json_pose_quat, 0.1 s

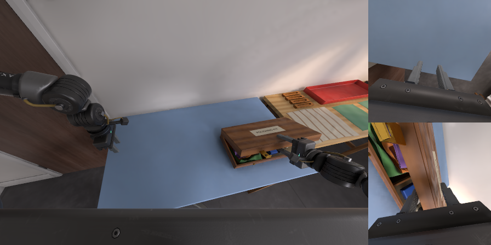R 410 -452 134, 80 17 -58, 57 11 82, 55. L 385 302 152, 0 0 -100, -98 -20 0, 36. Base. Head 0 52. Camera 126 0 647, 62 0 -78, 0 -100 0
{"right": {"position": [0.410, -0.452, 0.134], "rotation": [0.289, 0.561, 0.688, 0.357], "gripper": 0.055}, "left": {"position": [0.385, 0.302, 0.152], "rotation": [0.001, 0.775, -0.632, 0.002], "gripper": 0.036}, "base": [0.000, 0.000, 0.000], "head": [-0.001, 0.901]}

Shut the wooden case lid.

{"right": {"position": [0.404, -0.453, 0.124], "rotation": [0.298, 0.559, 0.680, 0.369], "gripper": 0.058}, "head": [0.000, 0.901]}
